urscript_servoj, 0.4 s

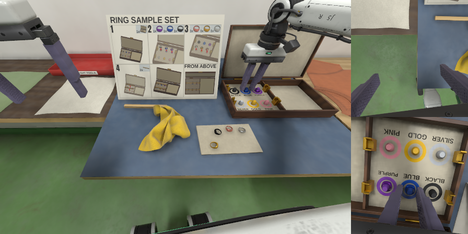R joints 111 46 -115 67 -73 87 -154, 559 -382 40, 0 -1 -100, 15 99 -1, 29. L joints 143 42 -123 97 -53 92 -136, 431 241 181, 0 0 -100, 0 -100 0, 128. Torso joints 209. Base. Head -9 49. Camera 147 -12 375, 65 -10 -75, -15 -99 0
servoj([1.9371, 0.7996, -2.0066, 1.1620, -1.2789, 1.5261, -2.6945]) # right
rq_move(197) # right
servoj([2.4888, 0.7408, -2.1554, 1.6988, -0.9322, 1.6061, -2.3703]) # left
rq_move(0) # left
set_torso([0.209])
set_base([0.000, 0.000, 0.0000])
set_head([-0.1504, 0.8505])

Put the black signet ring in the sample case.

servoj([2.0336, 0.8061, -1.9803, 1.2172, -1.2587, 1.6243, -2.5232]) # right
set_base([0.000, 0.000, 0.0001])
